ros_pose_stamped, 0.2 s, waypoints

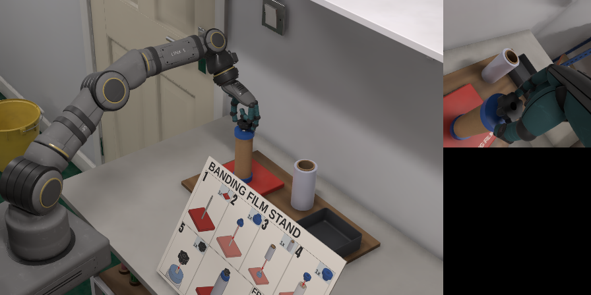R 621 -96 1053, 0 0 -100, 3 -100 0, 31, tips 12 9 104, 12 69 105, 5 37 62. Camera -574 -1113 2050, 61 56 -57, 68 -73 2
pose: {position: {x: 0.6209, y: -0.0959, z: 1.0532}, orientation: {x: 1.000, y: 0.013, z: 0.000, w: 0.002}}
gripper: {position: 0.0309}
thumb: {thumb_x: 0.0124, thumb_y: 0.0091, thumb_z: 0.1043}
index: {index_x: 0.0124, index_y: 0.0685, index_z: 0.1053}
middle: {middle_x: 0.0052, middle_y: 0.0368, middle_z: 0.0619}

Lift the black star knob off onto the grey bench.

pose: {position: {x: 0.6207, y: -0.0959, z: 1.0531}, orientation: {x: 1.000, y: 0.011, z: 0.000, w: 0.002}}
gripper: {position: 0.0209}
thumb: {thumb_x: 0.0129, thumb_y: 0.0144, thumb_z: 0.1039}
index: {index_x: 0.0129, index_y: 0.0632, index_z: 0.1048}
middle: {middle_x: 0.0052, middle_y: 0.0368, middle_z: 0.0618}
